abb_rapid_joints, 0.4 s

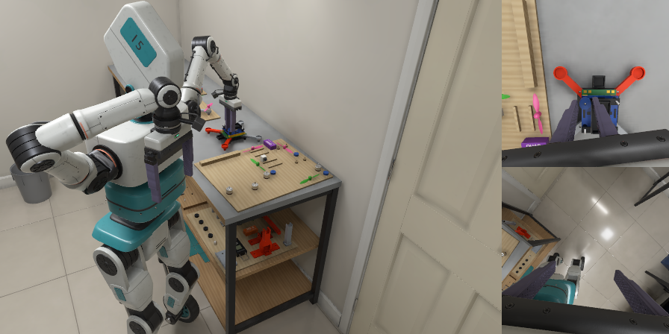R joints 155 42 -113 106 -40 101 -121, 318 -194 403, 0 0 -100, 0 -100 0, 128. L joints 21 132 -104 87 -15 43 157, -22 705 83, 0 0 -100, -91 42 0, 32. Torso joints 396. Base. Camera 881 -875 1020, -37 75 -54, 89 46 3
T_ROB_R: MoveAbsJ [155.3,42.5,-112.9,106.2,-39.5,101.5,-120.8], vmax, fine, tool0;
T_ROB_R: g_MoveTo 128.0;
T_ROB_L: MoveAbsJ [21.1,131.7,-104.3,87.0,-14.7,43.0,156.5], vmax, fine, tool0;
T_ROB_L: g_MoveTo 32.1;
Set_torso [396.4];
Set_base [0.0,0.0,0.0];

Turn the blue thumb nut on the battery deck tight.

T_ROB_L: MoveAbsJ [21.2,131.7,-104.3,87.0,-14.7,43.0,156.5], vmax, fine, tool0;
T_ROB_L: g_MoveTo 0.1;
Set_base [0.1,-0.1,0.0];
